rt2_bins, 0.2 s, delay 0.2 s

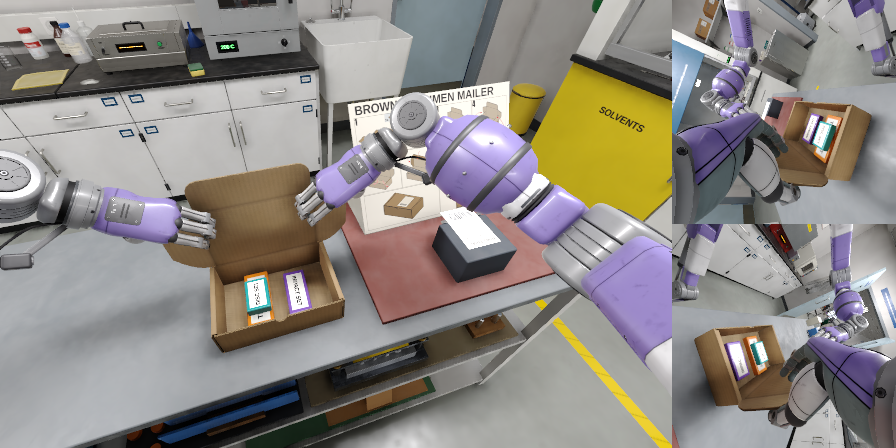R 541 -125 174, 42 26 -87, -42 91 8, 49, tips 14 15 124, 21 78 125, 4 80 125, -12 81 122. L 540 120 175, 42 -26 -87, 41 91 -8, 50, tips 15 -14 124, 21 -79 125, 4 -80 125, -12 -82 122. Base. Head -17 46. Camera 144 -24 560, 67 -21 -72, -30 -96 0

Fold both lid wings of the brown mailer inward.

0 125 130 128 128 128 101 209 128 131 127 128 125 127 128 125 128 128 128 128 125 126 128 128 128 154 202 128 124 126 128 132 127 128 133 127 128 128 128 128 128 128 128 128
